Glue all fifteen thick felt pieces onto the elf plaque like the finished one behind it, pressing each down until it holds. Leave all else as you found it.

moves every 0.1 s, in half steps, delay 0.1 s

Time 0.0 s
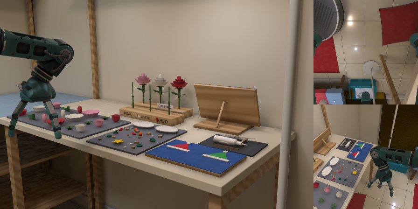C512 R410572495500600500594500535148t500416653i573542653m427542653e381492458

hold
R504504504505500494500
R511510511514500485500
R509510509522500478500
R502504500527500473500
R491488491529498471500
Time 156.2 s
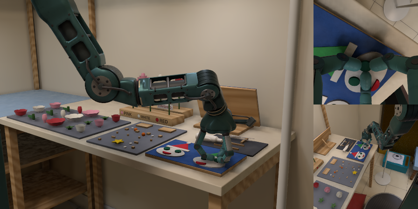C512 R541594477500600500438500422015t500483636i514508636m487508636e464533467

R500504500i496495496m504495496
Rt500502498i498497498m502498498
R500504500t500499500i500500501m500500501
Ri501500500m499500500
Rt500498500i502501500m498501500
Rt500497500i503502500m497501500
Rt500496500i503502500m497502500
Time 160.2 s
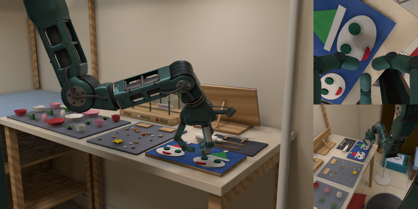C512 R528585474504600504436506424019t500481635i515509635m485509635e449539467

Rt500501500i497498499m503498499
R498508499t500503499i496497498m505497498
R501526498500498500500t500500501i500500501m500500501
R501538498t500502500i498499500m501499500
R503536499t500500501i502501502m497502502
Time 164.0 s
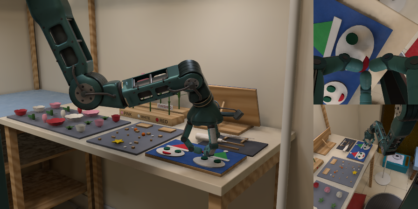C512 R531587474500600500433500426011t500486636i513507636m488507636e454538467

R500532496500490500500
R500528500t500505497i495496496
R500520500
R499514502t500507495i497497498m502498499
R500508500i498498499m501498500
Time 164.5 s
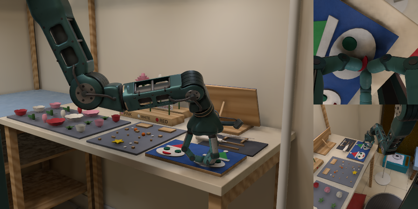C512 R531593473500600500436500423008t500484637i509505633m491505633e455537467

Rt500505496i500499500m501499500
Rt500502499m500499500
Rt500499500i501500501m499500500
Ri501501501m498501500
Rt500498500i502501500m498501500
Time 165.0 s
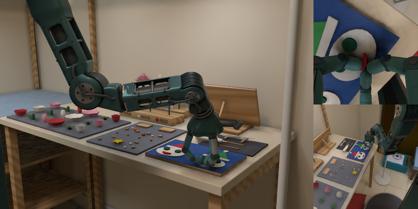C512 R532594473500600500436500423009t500484637i510506633m491505634e455537467

Rt500497500i503502500m497502500
Rt500497500i503502500m497502500
Rt500496501i502501501
hold
R500498500
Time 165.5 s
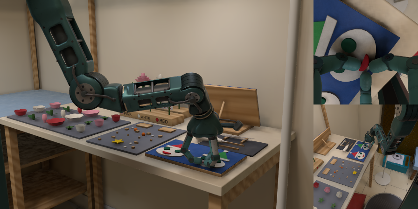C512 R531594473500600500436500423016t500481636i513508634m487507634e454538467

R500494500
R500490500t500498501
R500486500t500501500i501500501m499501501
R500490500i502501502m498501502
Rt500502499
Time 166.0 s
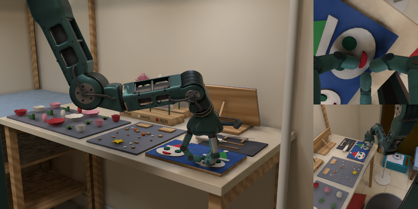C512 R531592473500600500436500423018t500480637i514508635m486508635e454538467

Rm498501502
Rt500501499
R502500501500496500500
R504498500500484500500
R509498499500470500500
R511498500500462500500
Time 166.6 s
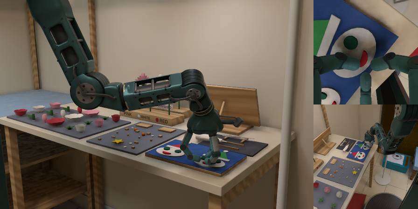C512 R532591473500600500445500417019t500481636i515509636m485509636e457537466

R511502500500462500500
R509506499500476500500
R503510499
R500510500502498501500
R498510499
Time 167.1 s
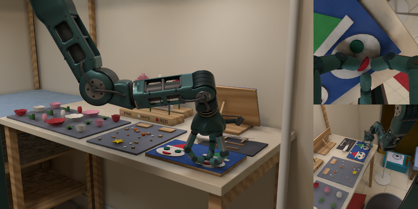C512 R534593473500600500461500408019t500481636i515509636m485509636e461535465

R500506500
hold
R500502500
Rt500503500i498499500m502499500
Rt500505500i496498500m504498500
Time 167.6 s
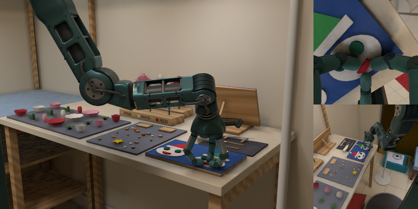C512 R534594473500600500461500408019t500481636i515509636m485509636e461534465

hold
Rt500504500i496498500m504498500
Rt500504500i499499500m500500501
Rt500501499i498499498m502499498
Ri497498497m503498497
hold
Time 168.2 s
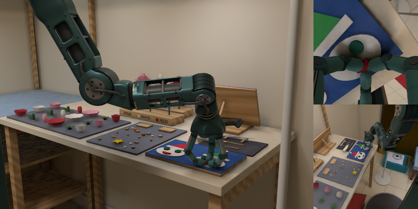C512 R534594473500600500461500408012t500486636i512507636m487507636e461534465

Ri497499498
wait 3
R499498502
R499496502500504500500
R499494502500508500500
R497494501500516500500
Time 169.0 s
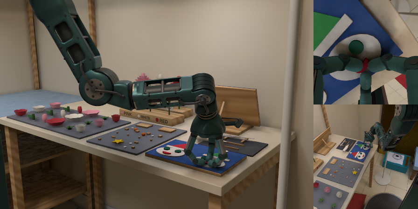C512 R533594473500600500459500409011t500486636i511507636m488507636e461535465

R494494500500524500500m502499499
R491498501500528500500i499499500
R493502501498526499500t500502498
R496504500498520499500t500503498m501499500
R496506498500512500500
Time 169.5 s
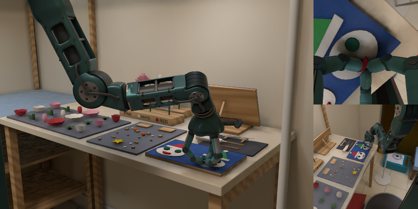C512 R532593473500600500440500420010t500485636i511506636m489506635e456537467

R498506499
hold
hold
hold
R500502500
hold
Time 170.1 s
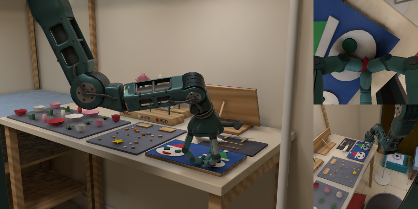C512 R532594473500600500439500421010t500485636i511506636m489506636e455537466

R500500500t500502499m501499500
Rt500501500i500499500m500499500
Rt500499500i501500500m499500500
Rt500498500i501501500m499501500
Rt500497500i502501500m498501500
R500500500t500497500i503502500m497502500
Ri504502500m497502500
Rm497502500
hold
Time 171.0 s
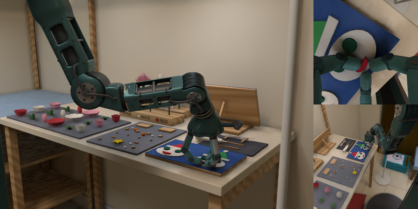C512 R532594473500600500439500421018t500482636i514508636m486508636e455537466

R500496500
R500492500
R500490500
R500490500
hold
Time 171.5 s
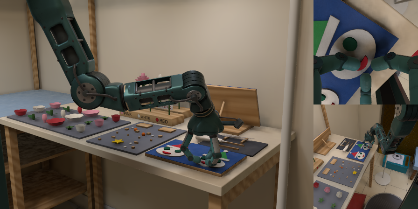C512 R532592473500600500439500421020t500482636i516509636m484509636e455537466

R500496500
hold
hold
hold
R497500497
R491502490
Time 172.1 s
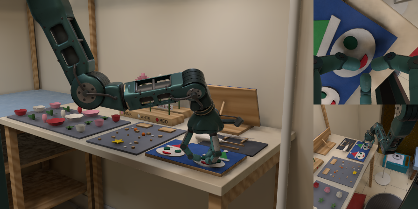C512 R532591473500600500439500421020t500482636i516509636m484509636e455537466

R486502486
R489506489
R496508494
R498510499
R500510500
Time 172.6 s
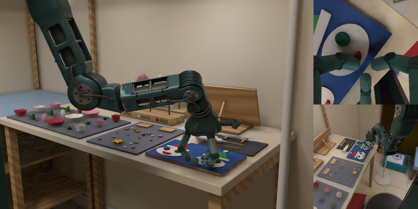C512 R530593470500600500439500421020t500482636i516509636m484509636e454538466

R499508502
R499508502
Rt500499502
hold
hold
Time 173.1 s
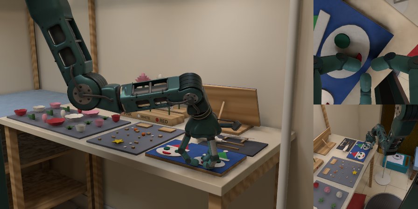C512 R530594471500600500439501421019t500483635i516509636m484509636e454538466

R498500499t500498503
R497494497
R499490497t500498503
R500486500t500498502
R500472500t500500499
R500458500
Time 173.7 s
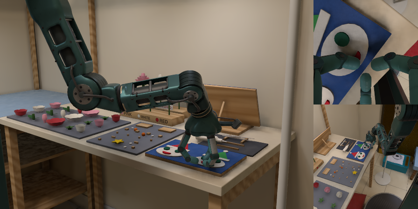C512 R530590470500600500439500421020t500480638i516509636m484509636e454538466

R500452500
R500456500
R500472500
hold
hold
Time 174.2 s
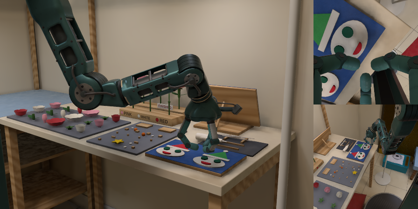C512 R530581470500600500439500421020t500481637i516509636m484509636e455537466

hold
Rt500498502i503502503m498501503
Rt500484511i514508512m486508512
Rt500461518i535520519m465520519
Rt500448514i549528514m451528514
Rt500452504i544525504m456525504
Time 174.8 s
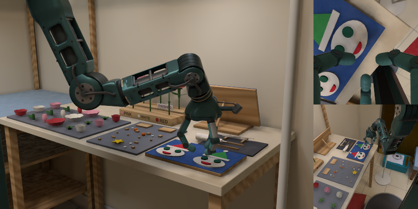C512 R530582470500600500439500421090t500446654i546527655m454527655e455537466

Rt500470498
hold
Rt500495499
hold
hold
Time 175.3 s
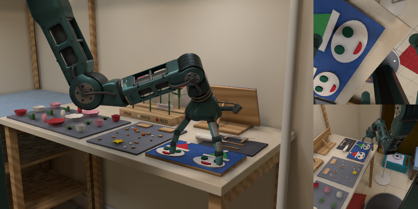C512 R530582470500600500439500421148t500416652i572542652m428542652e455537466

R499490502
R499474502
R500456504493492491500
R503444508485478479500t500502500i498499500m501499500
R505444515474456474500t500508500i494496500m506496500
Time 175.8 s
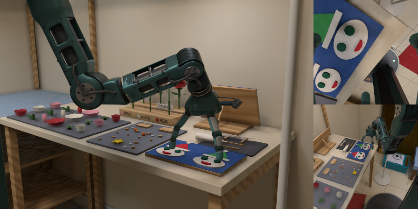C512 R530575471504600497442500418148t500415652i572542652m428542652e454538467

R506450522464436476500t500513500i489494500m511494500
R510460528458424482500t500511500i490494500m510494500
R512466529458420487500t500509500i490494500m510494500
R514472530459420483500t500505500i490494500m510494500
R513476531461422475500t500505500i489494500m510494500
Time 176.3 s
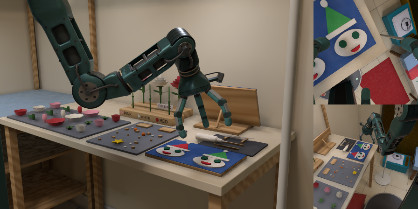C512 R533564476531592477497476403120t500431653i559534652m441534653e456537471

R510480534463422469500t500505500i490494500m510494500
R510482534464422468500t500507500i490494500m510494500
R511486535464420468500t500508500i490494500m510494500
R513490536463420469500t500509500i490494500m510494500
R514492538461420473500t500509500i490494500m510494500
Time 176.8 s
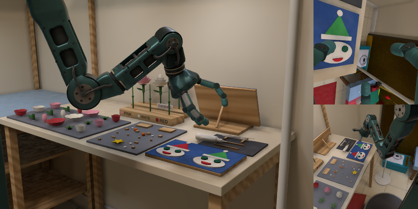C512 R537558486572568488549438439087t500442653i542524652m458524653e447540474

R514492538460420477500t500509500i490494500m510494500
R514494540458420480500t500508500i490494500m510494500
R514496540459420483500t500511500i491495500m510494500
R514498540459418485500t500512500i496497500m505497500
R513500542458418487500t500512500i497498500m504498500
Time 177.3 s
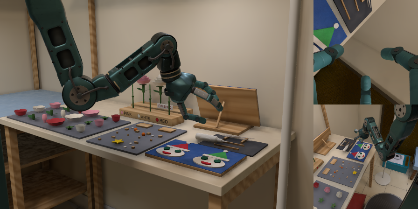C512 R541557496581556518557418499058t500455653i529517653m471517653e447540474

R513502542458418491500t500509500
R512502544457418495500t500508498i487492496m513493496
R512504544458418498500t500503500i499499500m501500500
R512506544458416502500t500506498i494497498m505497498
R510510543458416506500t500501501i505503502m494503502
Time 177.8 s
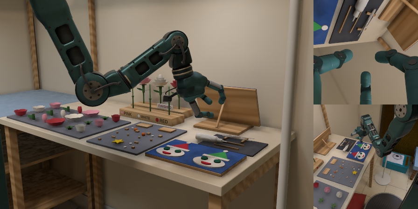C512 R543558508559565549528427562039t500467652i522513651m478513651e458536478

R510510543459418509500
R508512542460418503500
R506514542462418493500
R504518538465418481500
R502520538466420473500
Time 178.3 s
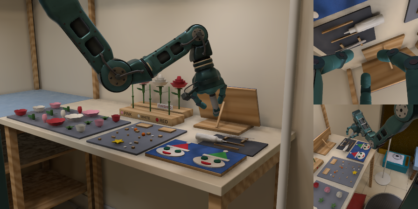C512 R545562520518585549464459584045t500468653i526515653m473515653e469529486

R500522537463422469500
R500524537461422469500
R501532535457424473500
R501540535453424478500
R499550534452430491500
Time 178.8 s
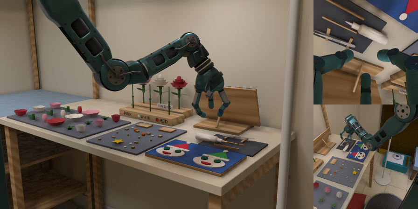C512 R545569528512595529414496551045t500468653i526515653m473516653e465529492

R500560530452440502500
R502556522461458510500
R502540512475478513500
R501522503489494511500
hold
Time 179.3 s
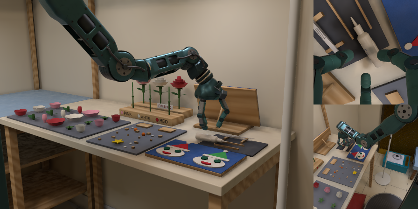C512 R545582533501600499401501514045t500469653i526515653m473516653e471523500

hold
hold
R499520497
R497540497502500501500
R497546497
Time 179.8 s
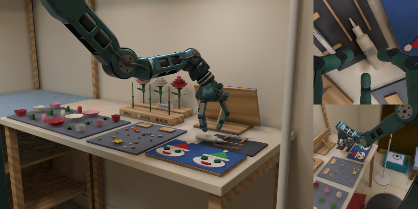C512 R544586532500600500401500514045t500469653i526515653m473516653e471523500

R499534497
R501522498501500498500
R500514500
R500508500
R500504500
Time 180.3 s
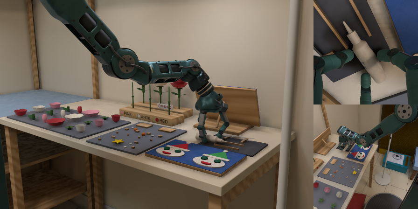C512 R544592532501600501401500514045t500469653i526515653m473516653e471523499

R500502500
R500502500
hold
Rt500505500i495497500m505497500
hold
